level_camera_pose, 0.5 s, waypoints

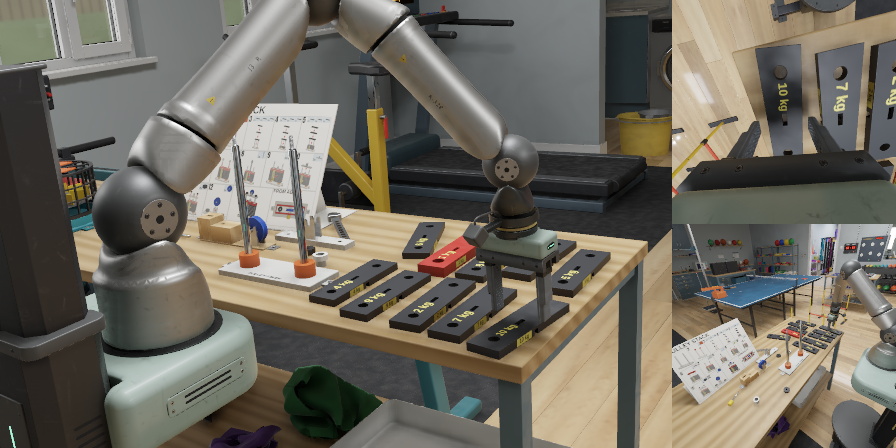R 232 475 1094, 5 100 5, -72 0 69, 68. Base. Camera 1294, -3 28 96, 100 9 0
R558619523505600505428500569068 B500500500

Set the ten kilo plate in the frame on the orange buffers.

R558625523505600505428500569068
